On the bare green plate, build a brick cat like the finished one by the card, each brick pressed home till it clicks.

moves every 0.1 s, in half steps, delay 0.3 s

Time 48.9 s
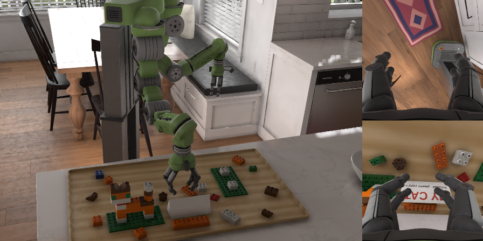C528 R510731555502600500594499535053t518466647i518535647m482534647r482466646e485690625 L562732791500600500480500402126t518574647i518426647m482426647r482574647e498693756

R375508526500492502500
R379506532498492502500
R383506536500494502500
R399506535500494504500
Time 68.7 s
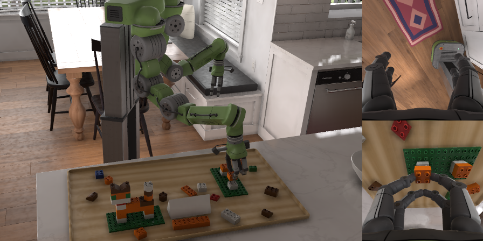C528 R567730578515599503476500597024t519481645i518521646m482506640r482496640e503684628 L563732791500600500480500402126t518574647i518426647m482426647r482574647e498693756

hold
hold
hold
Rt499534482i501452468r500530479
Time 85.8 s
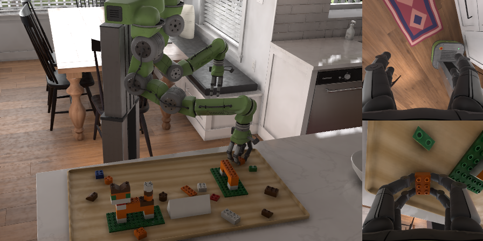C528 R575744626500600500426500433025t519480646i518521646m482520646r482480646e502687649 L562732791500600500480500402126t518574647i518426647m482426647r482574647e498693756

R496498498
R496492498
R496474494502502500500
R494452488502506500500
R485436470500512500500
R476430453500520500500
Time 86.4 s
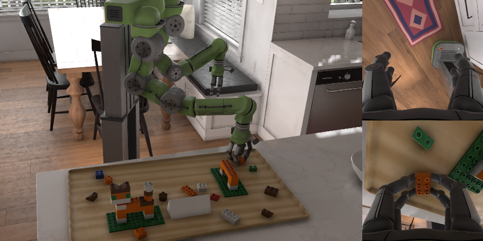C528 R575743625500600500426500433025t519481646i518521646m482520646r482480646e502687649 L562732791500600500480500402126t518574647i518426647m482426647r482574647e498693756

R468430429500530500500
R459436411500536500500
R455452403500540502500
R457470405500538502500
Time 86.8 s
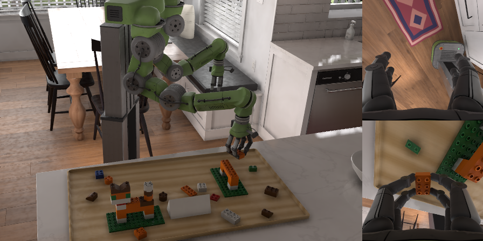C528 R572731619500600501420501440025t519481646i518521646m482520646r482480646e501682647 L562732791500600500480500402126t518574647i518426647m482426647r482574647e498693756

R465490419498532502500
R472508441498524502500
R481518465498516500500
R489520484498508500500
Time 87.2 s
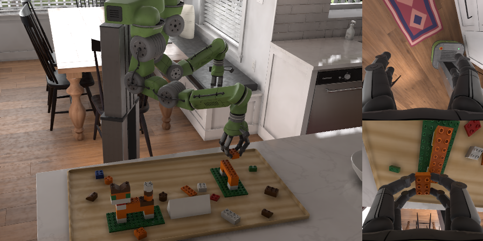C528 R564720600500600501407501464025t519481646i518521646m482520646r482480646e501676640 L562732791500600500480500402126t518574647i518426647m482426647r482574647e498693756

R496516496
R498508500
hold
hold
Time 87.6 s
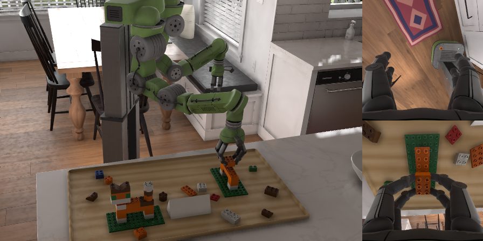C528 R560724591500600500403500476025t519481646i518521646m482520646r482480646e501678637 L562732791500600500480500402126t518574647i518426647m482426647r482574647e498693756

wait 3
R498504500500498500500
R500508502498496500500
R500510502
R498510502
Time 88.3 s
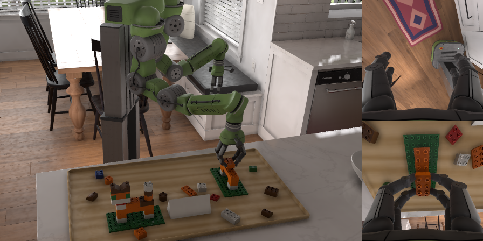C528 R560725591500600500403500476025t519481646i518521646m482520646r482480646e501679637 L562732791500600500480500402126t518574647i518426647m482426647r482574647e498693756

R498514500
R498522500
R498532500
R498536500
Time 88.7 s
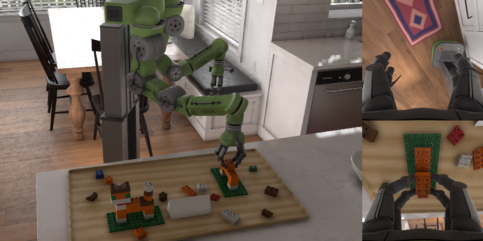C528 R560727591499600499403499475024t519481646i518521646m482521646r482480646e501680637 L562732791500600500480500402126t518574647i518426647m482426647r482574647e498693756

R498526500
R498520500
R498512500
R498506500
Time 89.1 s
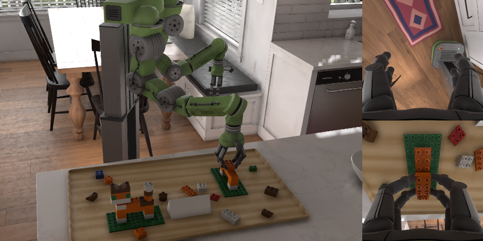C528 R560728591500600498403500475024t519481645i518521645m482520645r482480645e501681637 L562732792500600500480500402126t518574647i518426647m482426647r482574647e498693756

R498504500
hold
hold
R498502500t500518493i500474489m500473489r500526489
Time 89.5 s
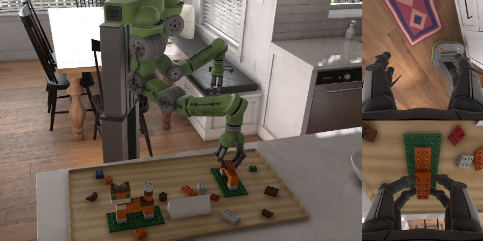C528 R560728591500600499403499475024t519481645i518521645m482520645r482480645e501680637 L562732791500600500480500402126t518574647i518426647m482426647r482574647e498693756

R498498500t500501500i500499500m500499500r500501500
Rt500499500i500501500m500501500r500499500
R498498500t500499500i500501500m500501500r500499500
Rt500498500i500501500m500501500r500499500
R498494500t500498500i500501500m500501500r500498500
R498480500t500491500i500508500m500508500r500491500
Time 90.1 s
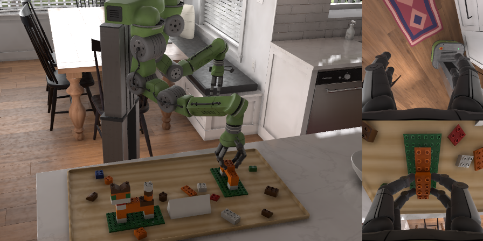C528 R560727591499600499403499475030t519479646i518524646m482523646r482478646e501680637 L563732791500600500480500402126t518574647i518426647m482426647r482574647e498693756

R498464500500498500500t500489500i500510500m500511500r500488500
R504456498500496500500m500509500r500490500
R516458493500492500500
R538466485500484500500
R559476476502476498500
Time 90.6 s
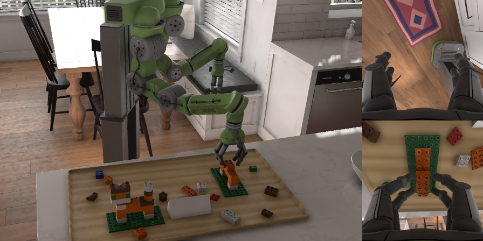C528 R560724591499600499403499474043t519471646i518530646m482529646r482471646e501678637 L562732791500600500480500402126t518574647i518426647m482426647r482574647e498693756

R581494467502466498500
R595512461500458498500t500499500
R605530457498454498500
R603544457498456496500
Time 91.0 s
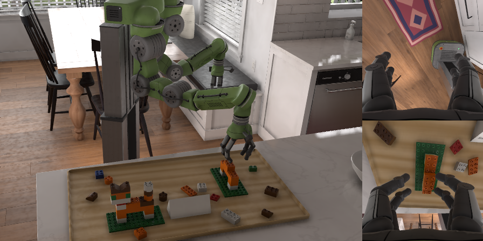C528 R568717588500600500407500463052t519466646i518534646m482534646r482466646e508672632 L562732791500600500480500402126t518574647i518426647m482426647r482574647e498693756

R589552465498460496500
R569556472498468494500
R545554483498480494500
R524546491498490496500
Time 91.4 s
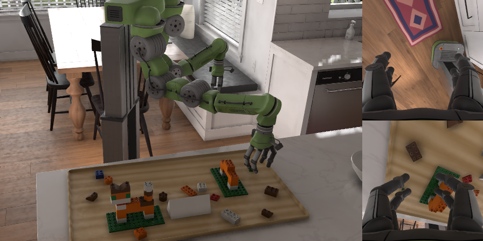C528 R589723579499600501423500436053t519466646i518534646m482534646r482465646e526666622 L563732791500600500480500402126t518574647i518426647m482426647r482574647e498693756

R510530498
R502516500498498496500
hold
hold
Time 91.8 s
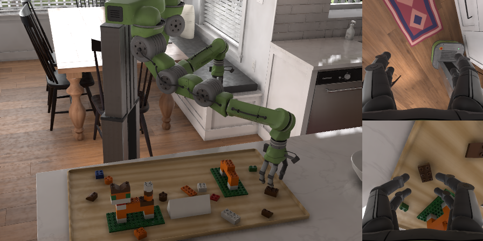C528 R600734574500600500435500424053t519466646i518534646m482534646r482465646e536662616 L563732791500600500480500402126t518574647i518426647m482426647r482574647e498693756

R498498502500500500500
hold
hold
R496496502
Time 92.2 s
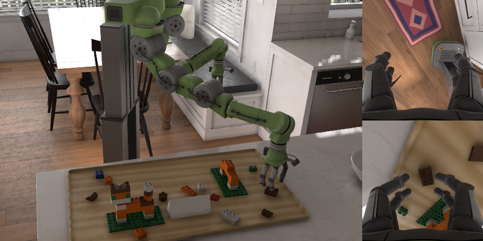C528 R601736574501600500435500424053t519466646i518534646m482534646r482465646e536663617 L562732791500600500480500402126t518574647i518426647m482426647r482574647e498693756

hold
R496494498500494498500
R496494496500488498500
R496494492498480498500
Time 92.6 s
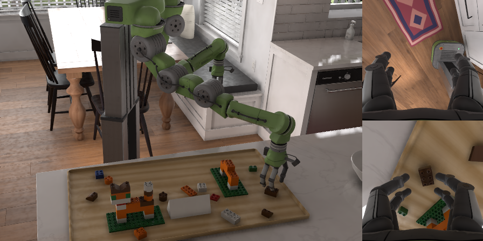C528 R601736574501600500435500424053t519466646i518534646m482534646r482465646e536663616 L562732791500600500480500402126t518574647i518426647m482426647r482574647e498693756

R494496490498474500500
R494498490498476500500
R496500494498484498500
R498502498
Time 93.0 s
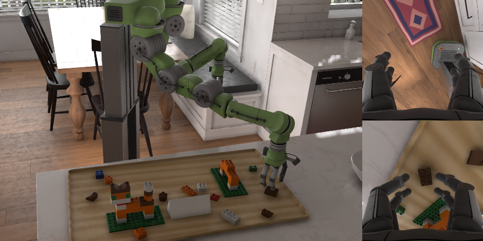C528 R601735573502600499442501419053t519466646i518534646m482534646r482465646e536663616 L562732791500600500480500402126t518574647i518426647m482426647r482574647e498693756

R498504500500498500500
hold
hold
hold
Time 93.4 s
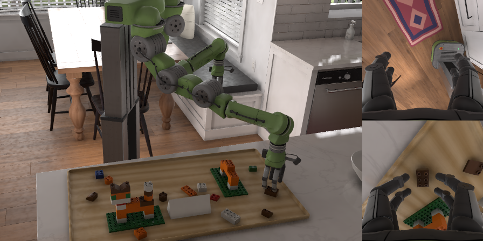C528 R600736571503600499453500412053t519466646i518534646m482534646r482465646e535663616 L562732791500600500480500402126t518574647i518426647m482426647r482574647e498693756

R496514502t500505500i500495500m500495500r500505500
R496530502t500510500i500489500m500489500r500510500
R496534502t500511500i500488500m500488500r500511500
R498526502t500511500i500489500m500488500r500511500
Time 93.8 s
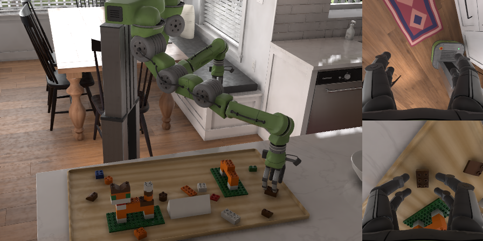C528 R600736571502600499453500412053t519466646i518534646m482534646r482465646e536662615 L562732791500600500480500402126t518574647i518426647m482426647r482574647e498693756

R498516502t500511500i500489500m500489500r500511500
R498506502t500503500i500496500m500499500r500509500
R496502502t500511496i500482493m500481493r500517494
Rt500524488i500464481m500463480r500534482
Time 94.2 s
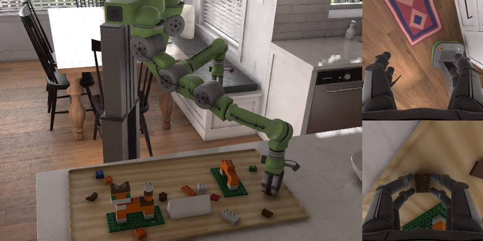C528 R600743571502600499453500412030t519477646i518523646m482523646r482476646e536664615 L562732791500600500480500402126t518574647i518426647m482426647r482574647e498693756

Rt500534480i500452467m500451467r500546469
Ri500453469r500545470
Rm500453469
Rt500532482r500544472
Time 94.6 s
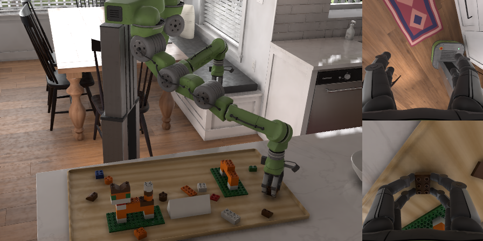C528 R600743571502600499453500412026t519480646i518521646m482521646r482479646e536664615 L562732791500600500480500402126t518574647i518426647m482426647r482574647e498693756

R496496500
R496492500
R494480502500502500500
R488466504500506500500e486512508
R474454507500514500500
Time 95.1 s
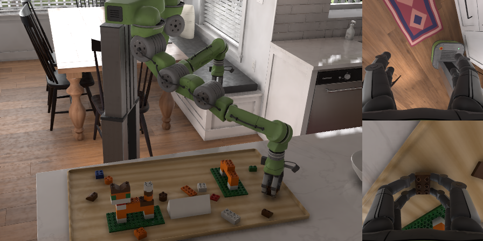C528 R600743571502600499453500412025t519480645i518521646m482520646r482480646e536664615 L562732791500600500480500402126t518574647i518426647m482426647r482574647e498693756

R458446509500524500500
R438442514500538500500
R424442516500548502500
R414448517502554502500
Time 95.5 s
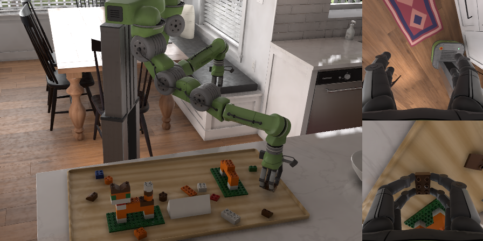C528 R597736572503600498446500416025t519480645i518521646m482520646r482480646e533667617 L563732791500600500480500402126t518574647i518426647m482426647r482574647e498693756

R412454517502556502500
R414466517502556502500
R420476517502552502500
R434490514500542502500
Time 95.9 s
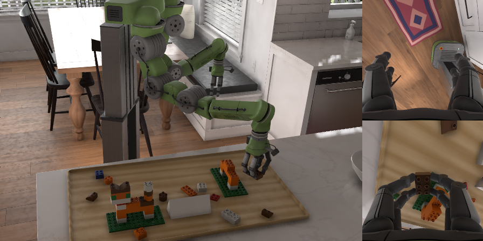C528 R581724575503600498420501440025t519480645i518521646m482520646r482480646e521673622 L562732791500600500480500402126t518574647i518426647m482426647r482574647e498693756

R448500510500532502500
R468508505502520502500
R484512503502510502500
R494516502500504502500
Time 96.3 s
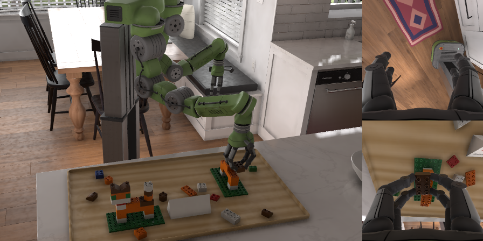C528 R566720578502600497405501470025t519480645i518521646m482520646r482480646e509677628 L562732791500600500480500402126t518574647i518426647m482426647r482574647e498693756

R496518502500502502500
R498512502
R498504500
hold
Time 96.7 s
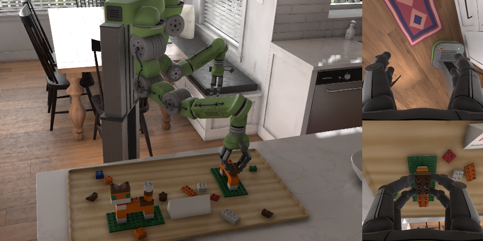C528 R563723578501600497403500477024t519480645i518521646m482520646r482480646e506679629 L562732791500600500480500402126t518574647i518426647m482426647r482574647e498693756

hold
R498500502
hold
hold
R498498500
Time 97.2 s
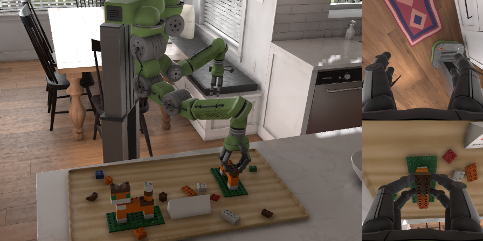C528 R563725578500600497403500477024t519480645i518521646m482520646r482480646e506680629 L562732791500600500480500402126t518574647i518426647m482426647r482574647e498693756

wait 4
R498502504498498500500
R498504508498496500500
R498504508
R498502504
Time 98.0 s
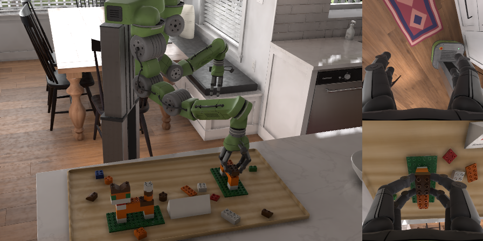C528 R563725578500600497403500477024t519480645i518521646m482520646r482480646e506680629 L562732791500600500480500402126t518574647i518426647m482426647r482574647e498693756

R498506500
R498508500
R498514500
R498522500
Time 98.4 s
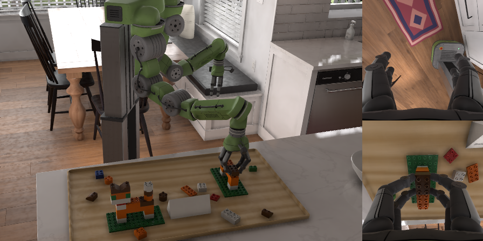C528 R563726579500600497403500475024t519480645i518521646m482520646r482480646e506681630 L562732791500600500480500402126t518574647i518426647m482426647r482574647e498693756

R498530500
R498536500
R498526500
R498518500
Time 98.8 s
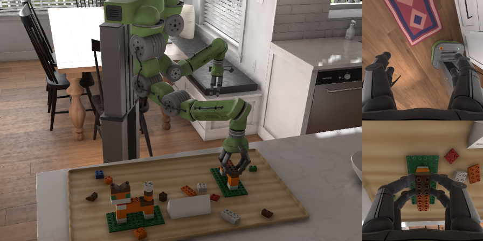C528 R563727579501600496403500476024t519480645i518521646m482520646r482480645e506682630 L562732791500600500480500402126t518574647i518426647m482426647r482574647e498693756

R498512500
R498506500
R498504500
hold
